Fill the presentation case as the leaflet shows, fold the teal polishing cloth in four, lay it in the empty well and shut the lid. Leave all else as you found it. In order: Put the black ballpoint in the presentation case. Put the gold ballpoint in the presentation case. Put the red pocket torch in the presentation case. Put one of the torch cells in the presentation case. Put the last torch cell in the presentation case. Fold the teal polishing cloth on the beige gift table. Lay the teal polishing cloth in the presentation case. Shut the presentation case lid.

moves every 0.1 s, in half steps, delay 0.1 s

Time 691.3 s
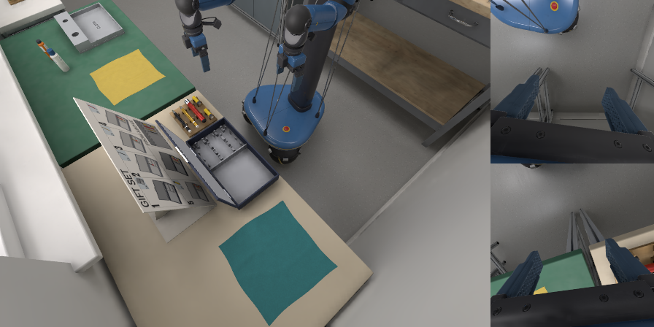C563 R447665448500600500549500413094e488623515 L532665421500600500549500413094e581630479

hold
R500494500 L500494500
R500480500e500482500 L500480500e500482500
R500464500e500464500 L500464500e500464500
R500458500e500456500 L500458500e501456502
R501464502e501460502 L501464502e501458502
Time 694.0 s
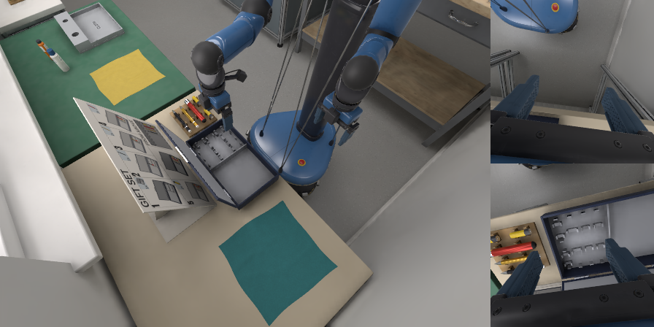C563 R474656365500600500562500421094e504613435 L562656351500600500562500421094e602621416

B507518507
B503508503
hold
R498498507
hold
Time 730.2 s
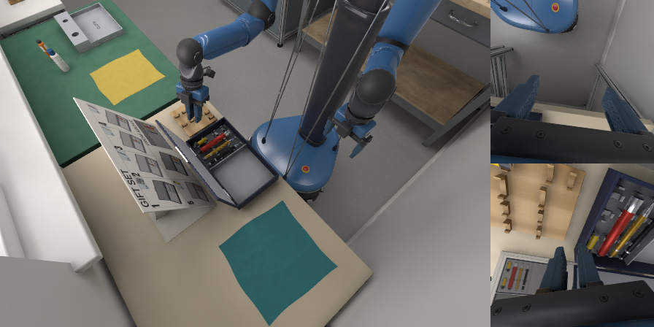C563 R447667382490596474595502470019e506622455 L565655345500600500563500423094e604621411

R494496566502440496500
R491498566499440496500
R491500566497440497500
R491502566497440497500
R492502565495442497500
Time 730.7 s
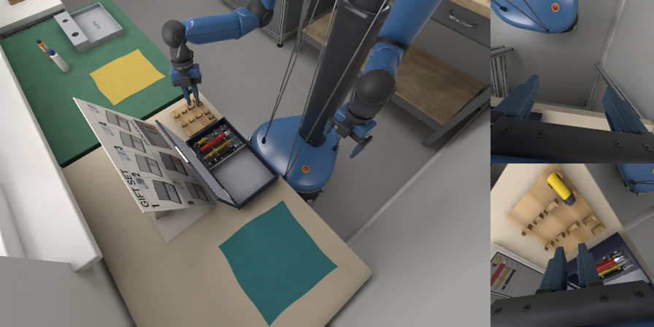C563 R444666400509596473596498527019e505622460 L565655345500600500563500423094e604621411

R493504559492446497500
R493506553490450498500
R494516539493462498500
R498524525496476498500
R499516511497488500500
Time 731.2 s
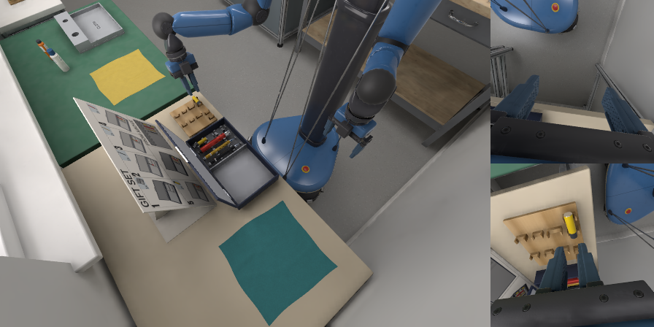C563 R443670413523593472578500562019e502622462 L565655345500600500563500423094e604621411

hold
R502500499
hold
R500502500
R503516500
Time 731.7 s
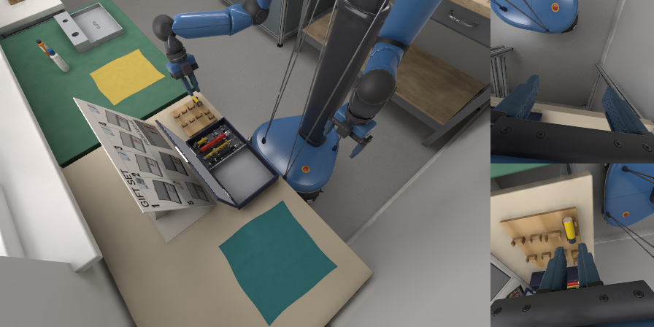C563 R443671413523593472577500563019e502622462 L566655345500600500563500423094e604621411

R504532499
R506540498
R503538497501502502500
R503530497
R502522499500500500500
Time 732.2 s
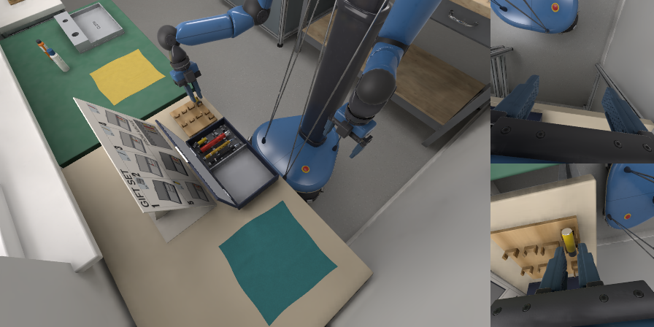C563 R444680412522593472578500563019e503622462 L565655345500600500563500423094e604621411

R500512500
R500504500
hold
hold
R500500500500500500480
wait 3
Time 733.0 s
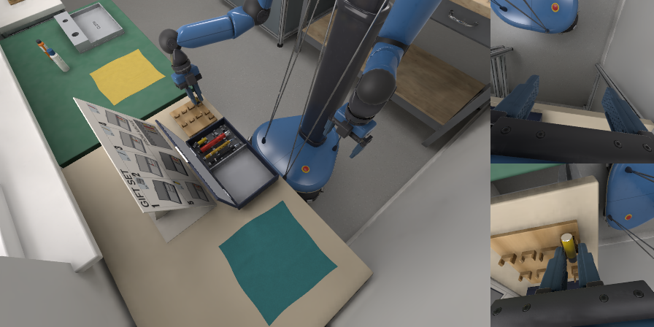C563 R444682412523593472578500563019e503622462 L566655345500600500563500423094e604621411

hold
hold
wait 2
R500472500
R503446497501506502500
R513448481506524500500
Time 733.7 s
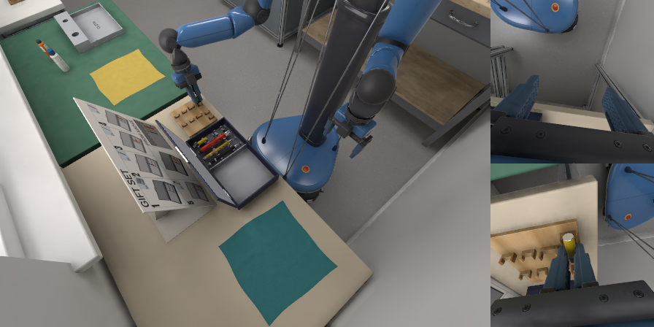C563 R444678412522593472578500562012e504622463 L565655345500600500563500423094e604621411

R522464465511542501500
R526480457511550501500
R527492455508554503500
R527496455507558505500
R526496454505560503500
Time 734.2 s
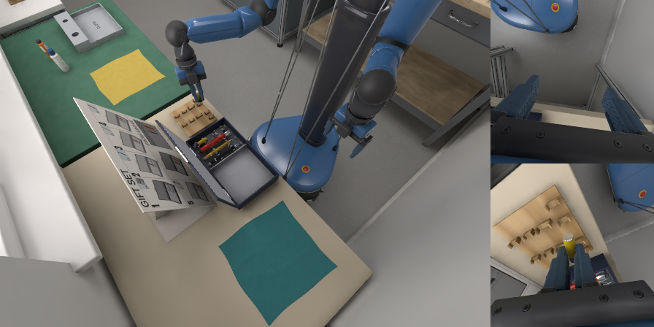C563 R450671402508596474597498524012e511624463 L566655345500600500563500423094e604621411

R528494452503558503500
R529492454501558504500
R527492455498558504500
R527490455495558504500
R527488455493558504500
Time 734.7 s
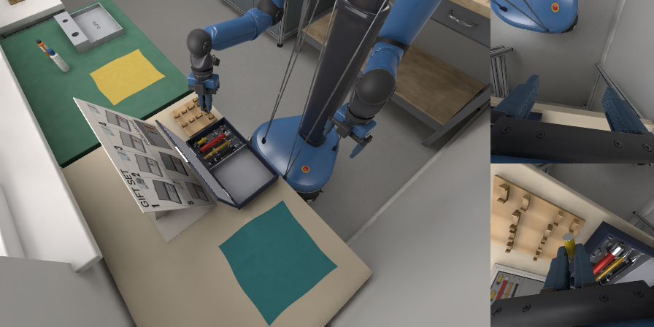C563 R458669389490597476595502469012e516624463 L565655345500600500563500423094e604621411

R527490455491558505500
R526492457491554505500
R523496462490546504500
R516508473491534502500
R511520482494522502500
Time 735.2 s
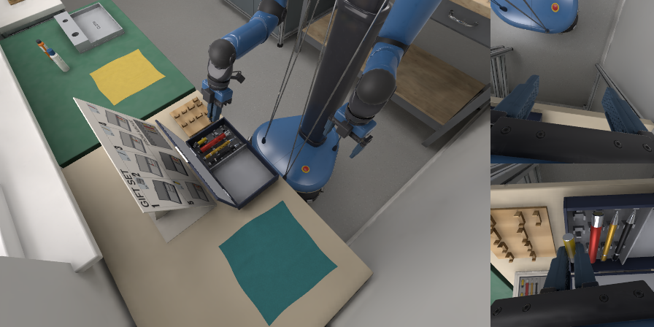C563 R465667378474594477569501428012e517624461 L566655345500600500563500423094e604621411

R506516492497512500500
R502504499
hold
hold
R500514500498498501500
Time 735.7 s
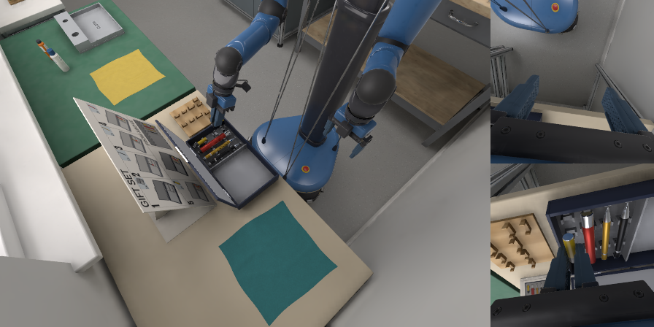C563 R466670376472593478563500422012e517624461 L565655345500600500563500423094e604621411

R500530500
R501534502
R501534502498500501500
R500532500
R500526500
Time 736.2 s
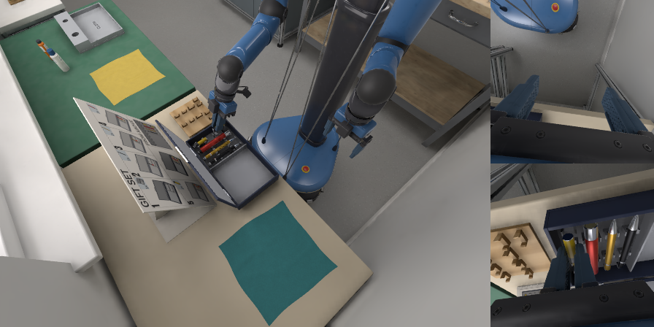C563 R466679376472593476564500423012e518624462 L565655345500600500563500423094e604621411

R500520500
R500516500
R500508500
hold
hold
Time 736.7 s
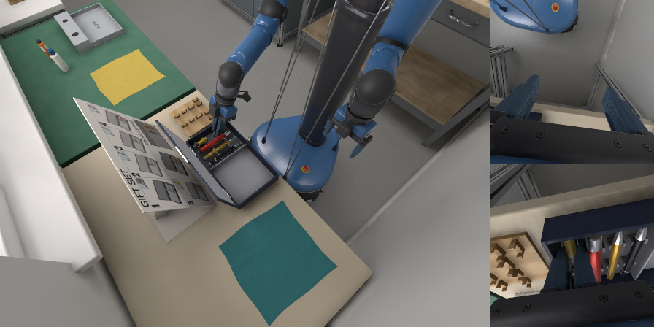C563 R466682376472593476564500423012e518624462 L566655345500600500563500423094e604621411

R500500500500500500510
R500500500500500500503
hold
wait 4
R500470500
R501442502501498502500
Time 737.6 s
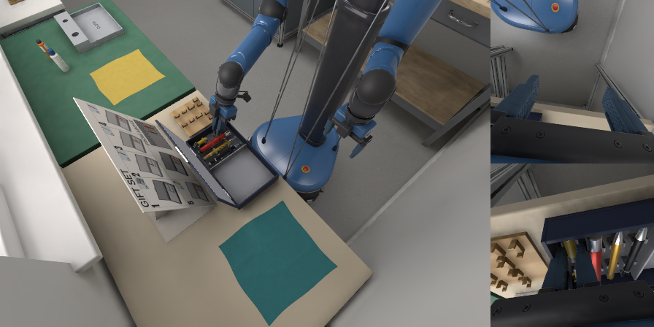C563 R466680376472593476564500423015e518624462 L565655345500600500563500423094e604621411

R507432508503484503500
R510438515504468505500
R513458521505454506500
R512478524507446508500
R514490525506442510500
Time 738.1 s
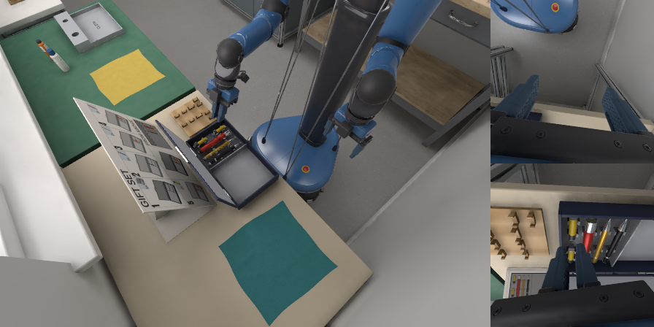C563 R468666381476593471585506448015e520625467 L566655345500600500563500423094e604621411

R515496527505442512500
R515496527503442513500
R514496522502446511500
R511496519502454511500
R512498516501462510500
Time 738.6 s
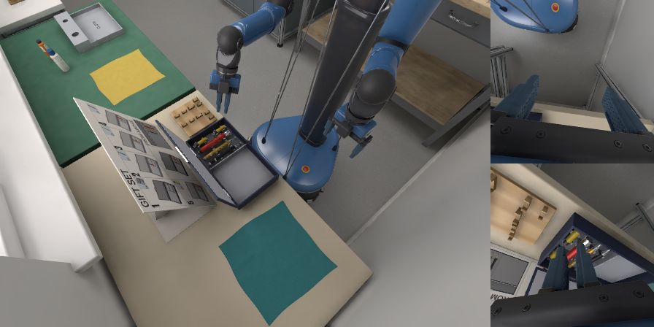C563 R472665387482591463598518497015e525625476 L566655345500600500563500423094e604621411

R506500510500478506500
hold
hold
hold
B502501502
B506504510
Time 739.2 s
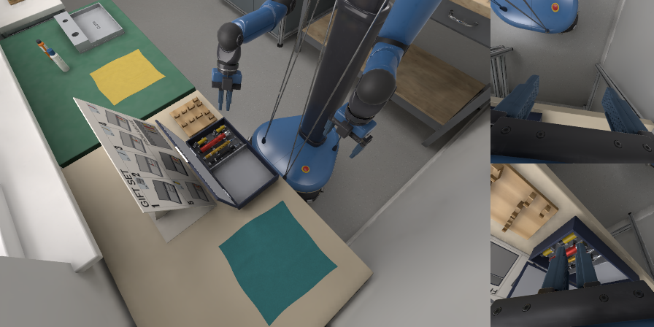C563 R473665388484591461598520507015e526624477 L566655345500600500563500423094e604621411

B513507520
R499500496 B520511529
B526514538
B530517546
B534520553
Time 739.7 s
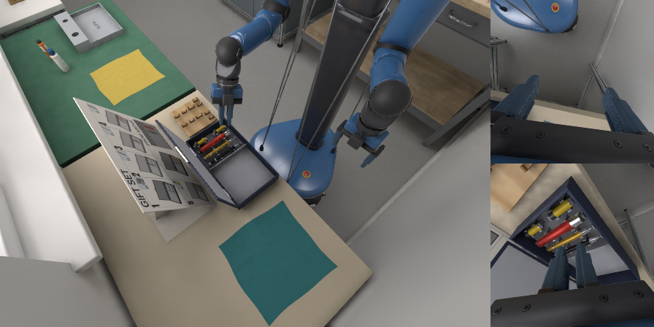C563 R476665364489591459596520518015e517624459 L573655332500600500572500431094e603621403

B536522557
B538523559
B538523560
B538522559
B536521556
